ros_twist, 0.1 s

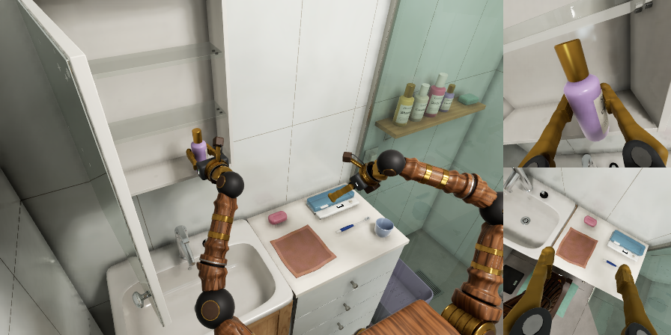R 491 -169 1212, 54 15 -83, 26 -97 -1, 100. L 724 227 1339, 99 8 -10, 8 -100 0, 41. Camera -83 440 1923, 71 -34 -62, -44 -90 -1

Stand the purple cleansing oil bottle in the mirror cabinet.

right_twist: {linear: {x: 0.002, y: -0.004, z: 0.002}, angular: {x: 0.00, y: 0.00, z: 0.00}}
right_gripper: {position: 0.100}
left_twist: {linear: {x: 0.062, y: 0.003, z: -0.022}, angular: {x: 0.00, y: 0.01, z: -0.07}}
left_gripper: {position: 0.031}
